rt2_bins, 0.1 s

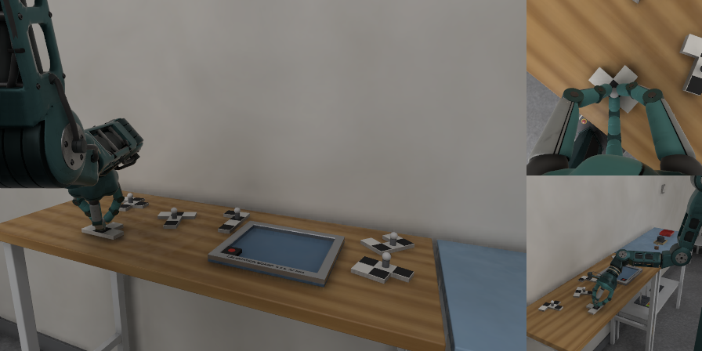R 310 377 40, 20 37 -91, 55 -81 -21, 9, tips 0 -13 152, 11 6 152, -11 6 152. Camera 22 -394 328, 71 67 -24, 69 -72 1

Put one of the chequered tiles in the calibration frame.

0 132 122 135 128 128 121 255 128 128 128 128 128 128 128 128 128
